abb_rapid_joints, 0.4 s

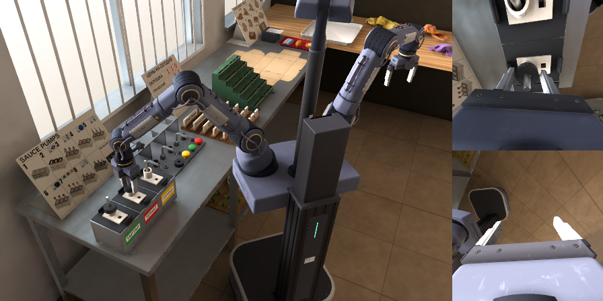R joints 42 -6 -20 87 -11 80 -62, 181 -566 377, 0 0 -100, 0 -100 0, 110. L joints 102 21 20 88 -11 52 -136, 81 666 172, 0 0 -100, -83 -55 -1, 55. Torso joints 579. Base. Camera -1102 655 1232, 75 -24 -62, -30 -95 0
T_ROB_R: MoveAbsJ [41.8,-5.6,-19.9,87.3,-11.4,80.3,-61.7], vmax, fine, tool0;
T_ROB_R: g_MoveTo 110.0;
T_ROB_L: MoveAbsJ [101.8,21.1,19.5,87.7,-10.8,52.4,-136.2], vmax, fine, tool0;
T_ROB_L: g_MoveTo 54.7;
Set_torso [578.7];
Set_base [0.0,0.0,0.0];

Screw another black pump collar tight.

T_ROB_R: MoveAbsJ [41.8,-5.5,-19.9,87.4,-11.4,80.2,-61.7], vmax, fine, tool0;
T_ROB_L: MoveAbsJ [95.3,20.7,10.9,87.4,-6.5,52.5,-87.8], vmax, fine, tool0;
